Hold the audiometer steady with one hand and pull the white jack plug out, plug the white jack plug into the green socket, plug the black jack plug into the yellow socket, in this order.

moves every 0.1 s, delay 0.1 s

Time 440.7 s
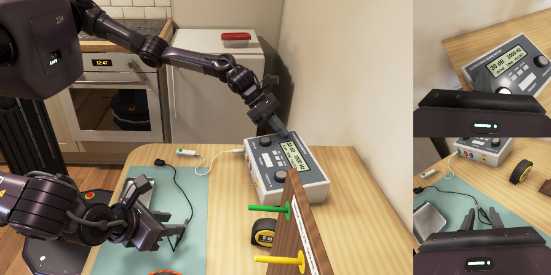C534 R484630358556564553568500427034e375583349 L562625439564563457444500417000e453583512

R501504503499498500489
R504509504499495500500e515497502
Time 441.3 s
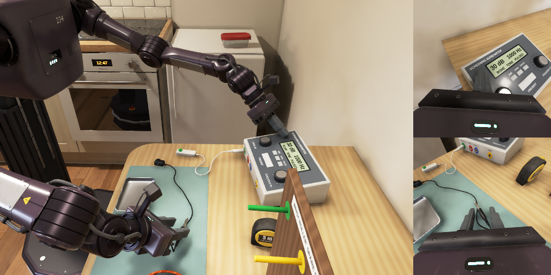C534 R487637360549564559577500436034e385581351 L562625439564563457444500417000e453584512

R501508502e509499502
R500508502e507500501
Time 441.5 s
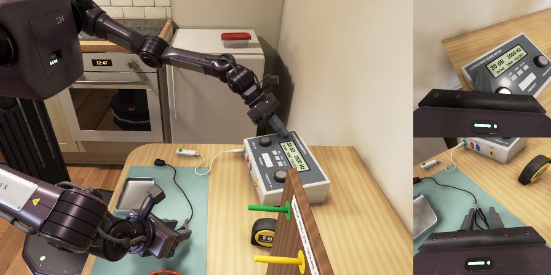C534 R487639361549564559577500436022e387580351 L562625439564563457444500417000e453583512

R500507503e506500500
R501506502500500500500e505499501
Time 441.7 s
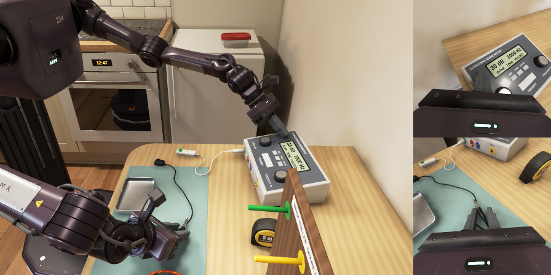C534 R487641361549564559577500436023e387580351 L562625439564563457444500417000e453583512

hold
R499501501
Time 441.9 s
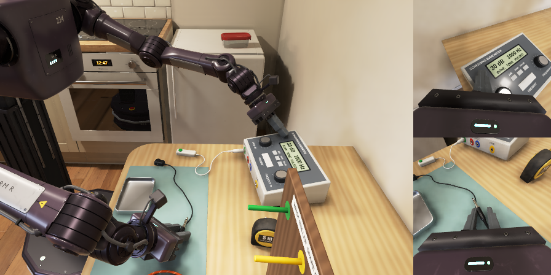C534 R488642361549564559577500437023e387580351 L562625439564563457444500417000e453584512

hold
hold
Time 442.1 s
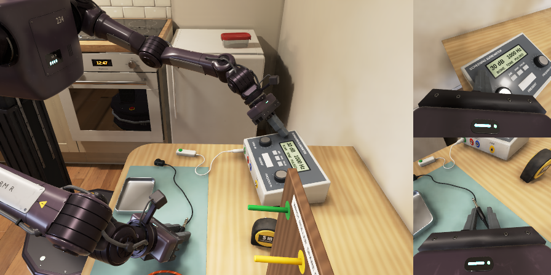C534 R487642361549564559577500436023e387580351 L562625439564563457444500417000e453584512

hold
R499500501499500500477
hold
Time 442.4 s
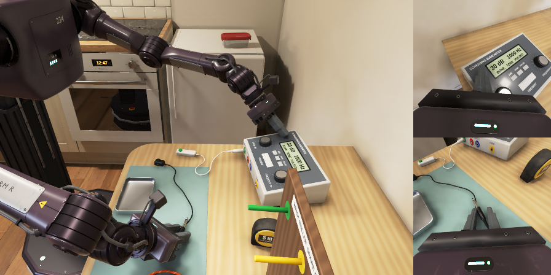C534 R487642361549564559577499436023e387580351 L562625439564563457444500417000e453584512

hold
hold
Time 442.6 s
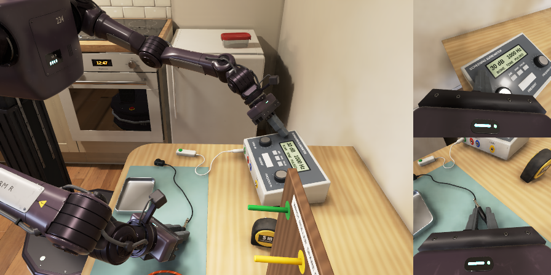C534 R487641361549564559577499436011e387580351 L562625439564563457444500417000e453584512

hold
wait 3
R501496502500502501500
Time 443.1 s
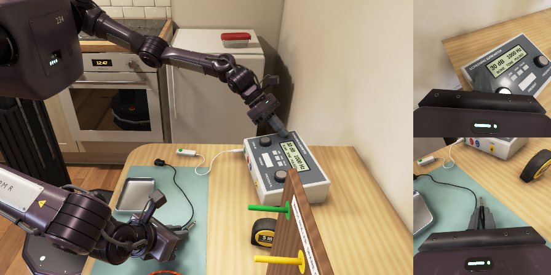C534 R487641361549564559577499436011e387580351 L562625439564563457444500417000e453584512

R502490503500504501500
R504480506500506500500
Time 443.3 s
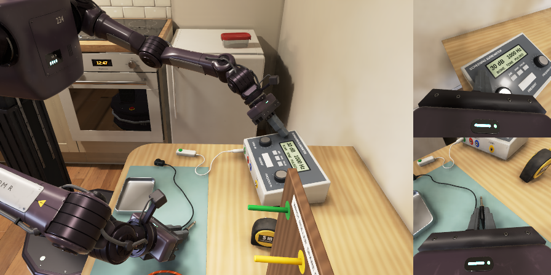C534 R488640361550565558576500435011e385580351 L562625439564563457444500417000e453584512

R507476509500509499500
R512481515500511500500
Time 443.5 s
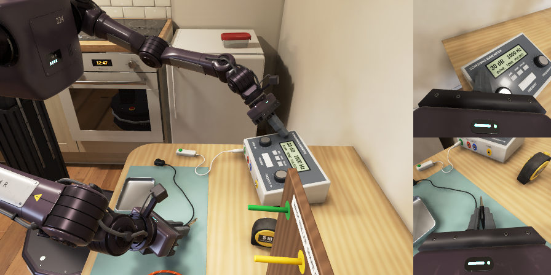C534 R489636362553565555572500431011e381580349 L562625439564563457444500417000e453584512

R516489520500513500500
R520495527500515500500
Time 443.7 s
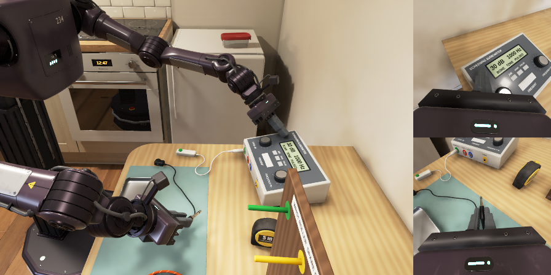C534 R492632366557565550566500425011e379582349 L562625439564563457444500417000e453584512

R523499531500516500500
R527500535500517500500
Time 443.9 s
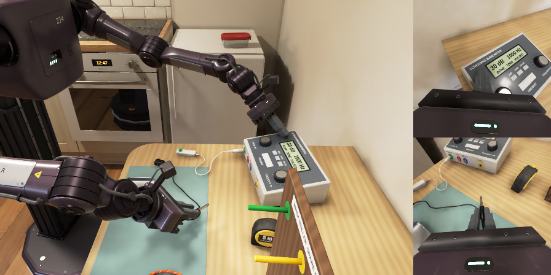C534 R496632372563565543556500417011e379584351 L562625439564563457444500417000e453584512

R528501537500517500500
R527502538499517500500
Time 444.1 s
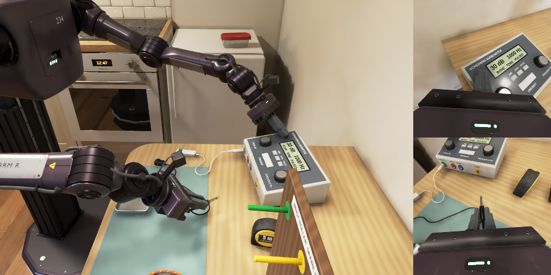C534 R503632380567565534545500411011e382588353 L562625439564563457444500417000e453584512

R526502534499517500500
R523502528500516500500
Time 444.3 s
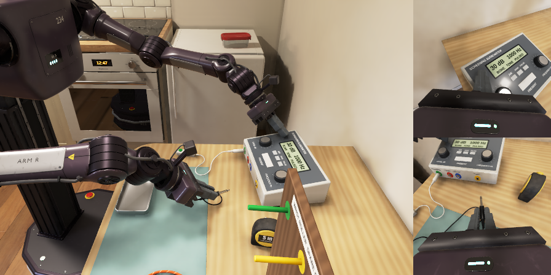C534 R509633388571566525533500406011e386592357 L562625439564563457444500417000e453584512

R520503523500514500500
R518506517499511500500
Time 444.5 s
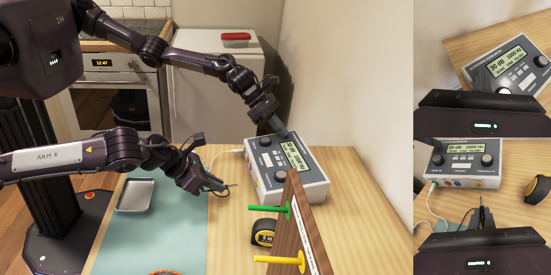C534 R514633393573566517522500402011e391595361 L562625439564563457444500417000e453584512

R517509512499508500500
R513508506500505499500
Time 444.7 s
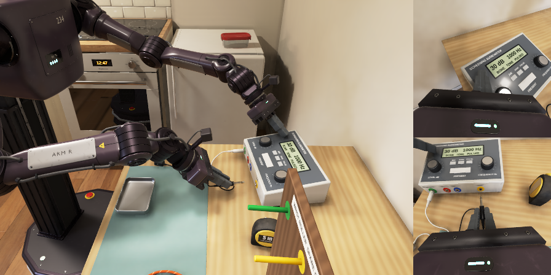C534 R517635396574566511514500401011e394597364 L562625439564563457444500417000e453584512

R508505502500503499500
R504503500500502500500
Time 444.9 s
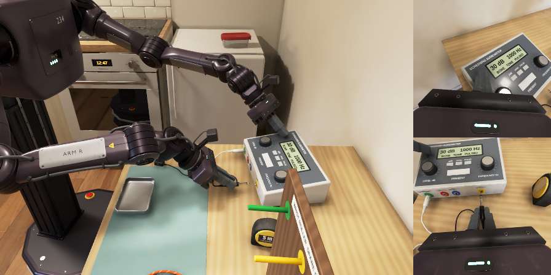C534 R520637397575565508511500401011e395597366 L562625439564563457444500417000e453584512

R502502500
R501501501
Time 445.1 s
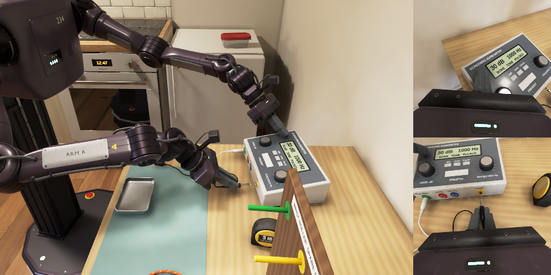C534 R521637397575566507510500400011e396597366 L562625439564563457444500417000e453584512

hold
hold
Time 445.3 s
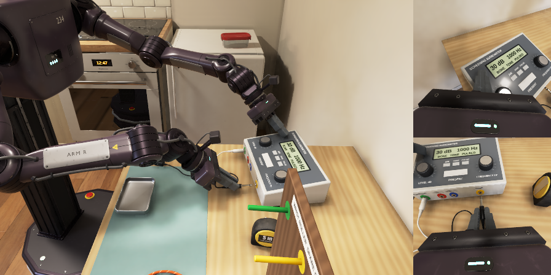C534 R521638397575566507510500400011e396597366 L562625439564563457444500417000e453584512

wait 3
R499500500
hold
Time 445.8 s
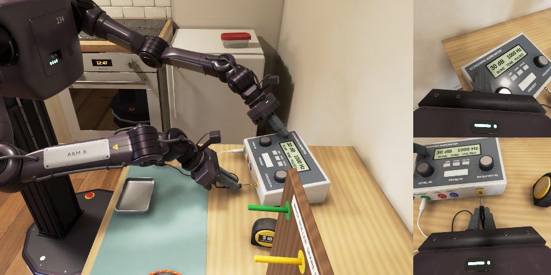C534 R521638397575566507510500400011e396597366 L562625439564563457444500417000e453584512

hold
hold
R503499501
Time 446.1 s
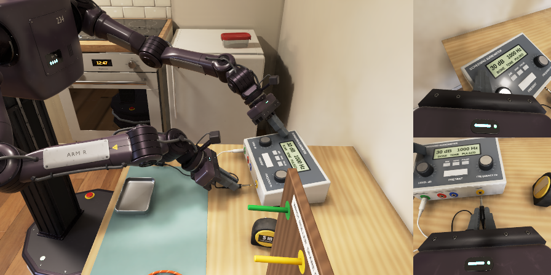C534 R521638397575566507510500400011e396597366 L562625439564563457444500417000e453584512

R506498502499501500500
R507499502
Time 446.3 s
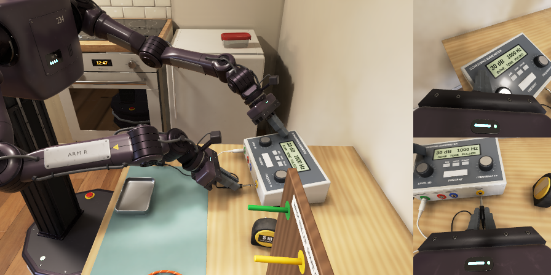C534 R522638397575566507509500400011e397597367 L562625439564563457444500417000e453584512

R507499502e508502508
R508499502
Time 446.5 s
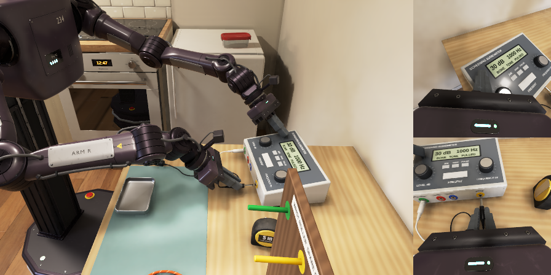C534 R524637398575566506509499400011e399598368 L562625439564563457444500417000e453584512

R509500501500500500500
R509499501
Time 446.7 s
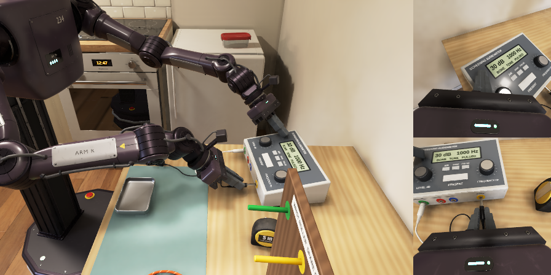C534 R526638398575566507509499400011e400598370 L562625439564563457444500417000e453583512

R509499501
R510499501
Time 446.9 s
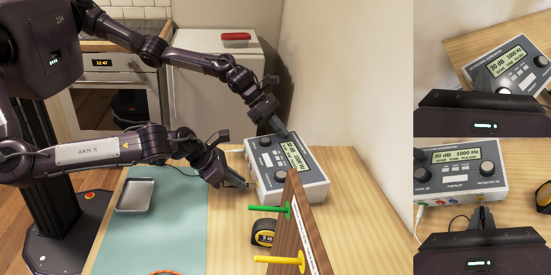C534 R527638398575566507509499400011e402597371 L562625439564563457444500417000e453583512

R508499501
R509499501
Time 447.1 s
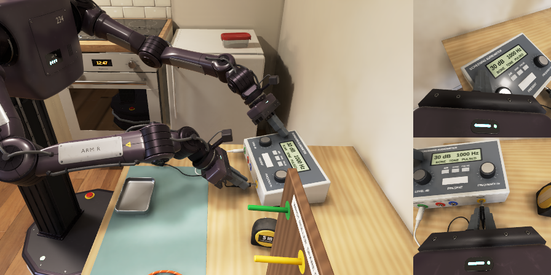C534 R528638398574567507510499400011e403597371 L562625439564563457444500417000e453583512

R511499501 L497506501
R512499501 L498506501
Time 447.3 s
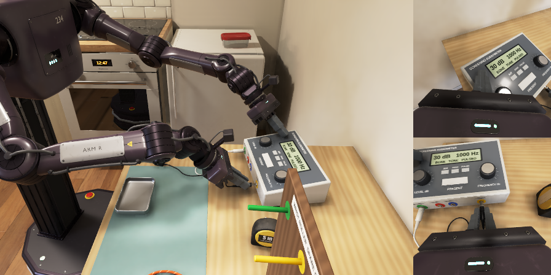C534 R529638398574567507510499400011e404596372 L562625439564563457444501417000e453583512

R512499501
hold
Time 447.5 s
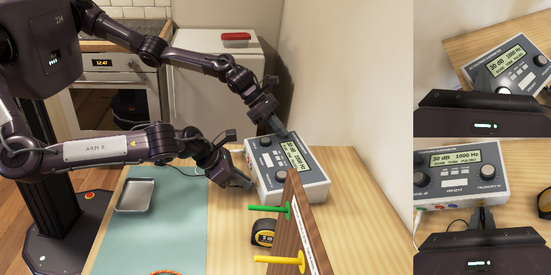C534 R531638398574567507510499400011e405596373 L562625439564563457444500417000e453583512

R505499501
hold
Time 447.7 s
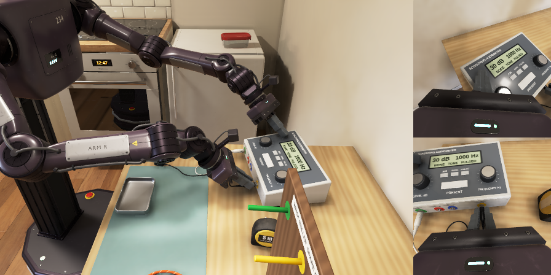C534 R531638398574567507509499400011e406596373 L562625439564563457444500417000e453583512

L499506502
hold
R501499501
R499499501
hold
